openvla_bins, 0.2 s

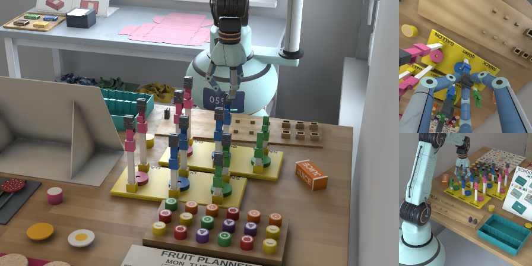R 75 -108 1667, -2 89 46, 97 12 -20, 23, tips 0 -19 146, 16 10 146, -18 10 146. Base. Camera 862, 1 -89 -46

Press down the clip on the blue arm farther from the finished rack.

128 128 128 128 128 128 45 128 128 129 129 129 128 128 128 128 128 128 128
